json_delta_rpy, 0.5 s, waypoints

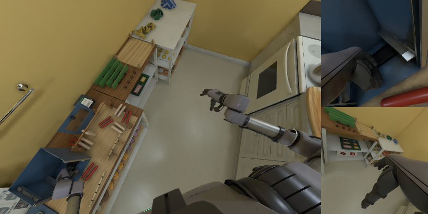R 383 -404 290, 0 0 -100, 100 0 0, 96, tips 15 -12 123, 26 105 124, 5 106 125, -16 106 122, -40 102 103. L 277 619 42, 0 2 -100, -68 -73 -1, 42, tips 15 -19 124, 23 -75 125, 5 -75 126, -12 -42 56, -28 -39 51. Base. Camera 213 -19 935, 34 -12 -93, -33 -94 0

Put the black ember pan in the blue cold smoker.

{"right": {"position": {"x": 0.2, "y": 0.3, "z": 0.0}}, "left": {"position": {"x": 0.7, "y": 0.5, "z": 0.2}, "rotation": {"roll": 0.3, "pitch": -0.2, "yaw": 0.0}, "grip": 0.50, "thumb": {"thumb_x": 0.1, "thumb_y": 3.8, "thumb_z": 0.2}, "index": {"index_x": 0.1, "index_y": -3.6, "index_z": 0.1}, "middle": {"middle_x": 0.0, "middle_y": -3.3, "middle_z": 0.2}, "ring": {"ring_x": 0.1, "ring_y": 0.0, "ring_z": -0.1}, "little": {"little_x": -0.1, "little_y": 0.5, "little_z": -0.1}}, "base": {"forward": -0.1, "left": 0.2, "turn_left": 0.0}}
